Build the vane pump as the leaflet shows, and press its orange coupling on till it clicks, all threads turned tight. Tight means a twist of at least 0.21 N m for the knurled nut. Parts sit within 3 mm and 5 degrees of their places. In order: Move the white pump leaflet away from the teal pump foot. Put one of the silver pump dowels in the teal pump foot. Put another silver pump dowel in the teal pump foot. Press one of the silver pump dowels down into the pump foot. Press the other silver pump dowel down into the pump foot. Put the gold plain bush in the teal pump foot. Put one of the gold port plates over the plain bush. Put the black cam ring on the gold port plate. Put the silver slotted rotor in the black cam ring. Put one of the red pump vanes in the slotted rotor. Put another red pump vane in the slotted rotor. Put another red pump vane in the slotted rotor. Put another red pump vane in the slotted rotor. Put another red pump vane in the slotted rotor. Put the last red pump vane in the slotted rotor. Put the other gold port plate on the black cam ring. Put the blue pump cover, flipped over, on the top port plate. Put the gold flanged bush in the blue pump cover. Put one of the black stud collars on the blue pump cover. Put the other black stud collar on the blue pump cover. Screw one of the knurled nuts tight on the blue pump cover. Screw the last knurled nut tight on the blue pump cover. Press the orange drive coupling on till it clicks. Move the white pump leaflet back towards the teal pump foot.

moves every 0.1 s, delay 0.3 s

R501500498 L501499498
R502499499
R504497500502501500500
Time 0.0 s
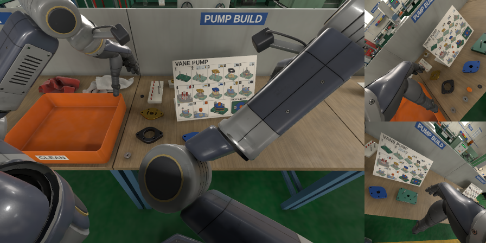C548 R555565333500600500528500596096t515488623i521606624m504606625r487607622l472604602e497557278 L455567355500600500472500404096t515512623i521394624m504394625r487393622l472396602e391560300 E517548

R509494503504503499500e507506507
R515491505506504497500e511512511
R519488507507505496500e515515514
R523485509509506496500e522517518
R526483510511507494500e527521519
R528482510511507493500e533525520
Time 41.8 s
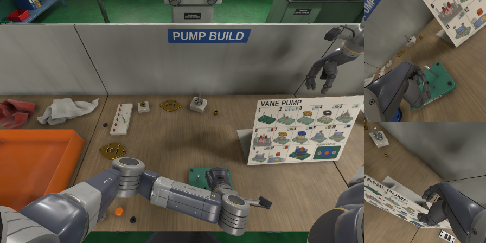C553 R620597367502588453496547588040t515520624i524575625m506574625r490540566l479539560e607559296 L532658298499600506502506400000t518465607i520446608m506456567r490458560l478460554e457614289 E500553

L499501499
L499501500
hold
hold
L499501499
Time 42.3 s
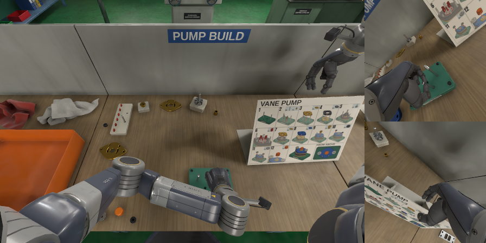C553 R620597367502588453496547588040t515520624i524575625m506574625r490540566l479539560e607559296 L532658298499600506502506400000t518466607i520447608m506456567r490458560l478460554e457613290 E500553

hold
L499501499
hold
Lt501497499i500502499
Lt501496499i500503499
Lt501497499i500502499r500500499
Lt500499500i500501500r500500499
Lt500501500i500499500r500500501
Lt500503500i500498500r500500501
Lt500504501i500497500
Lt500505500i500496500
Lt500506500i499490500m500500503r500500502l500500502
Lt500502500m500501505r500502503l500501504
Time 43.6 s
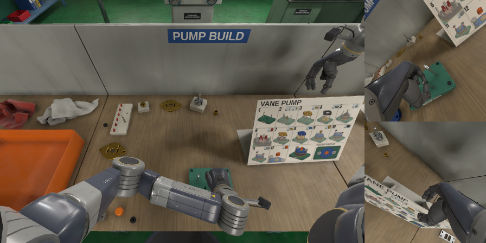C553 R620597367502588453496547588040t515520624i524575625m506574625r490540566l479539560e607559296 L532659298499600506502506400001t518467606i519445608m506456567r490458560l478460554e457613290 E500553

Lm500501505r500502503
Lt500499500i499498500r500501503l501501503
Lm500500502
hold
Lr500500501
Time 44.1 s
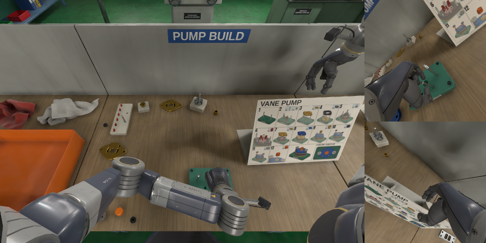C553 R620597367502588453496547588040t515520624i524575625m506574625r490540566l479539560e607559296 L532659298499600506502506400012t518473607i518435608m506457571r490460563l478460557e457613290 E500553

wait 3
L499498499
L499489499
L497478501
L490468506
L480465512e486492512
L466474523e468494512
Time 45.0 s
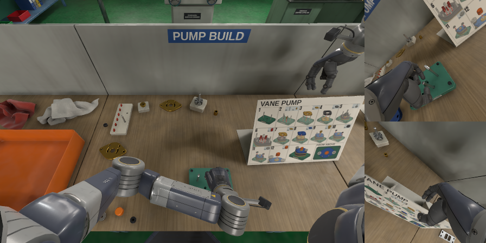C553 R620597367502588453496547588040t515520624i524575625m506574625r490540566l479539560e607559296 L532657298499600506502506400012t518472607i517434608m506457574r490460566l479461559e457613290 E500553

L454485532e450497507
L448492536e442497501
L446495537e440493496
L446496537e440490492
L446497537e443487488
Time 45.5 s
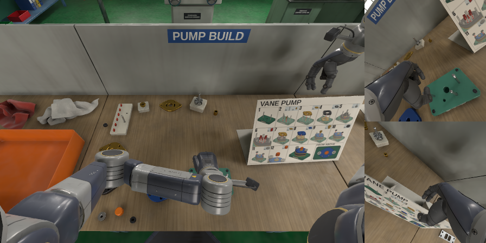C553 R620597367502588453496547588040t515520624i524575625m506574625r490540566l479539560e606559296 L517643308500600506502506400012t518472607i517434608m506457574r490460566l479461559e443610294 E500553

L446497537e446484485
L446496537e450482482
L445496537e456481480
L445497537e461481480
L446497538e467481481
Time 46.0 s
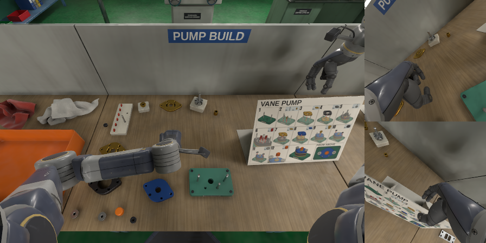C553 R620597367502588453496547588040t515520624i524575625m506574625r490540566l479539560e607559295 L488641328500600505501505400012t518472607i517434608m506457574r490460566l479461559e411604288 E500553

L447497538e473481484
L447496537501500500500e478481487
L446496537e481482489
L446496537e486482494
L447497536501499499500e490483498
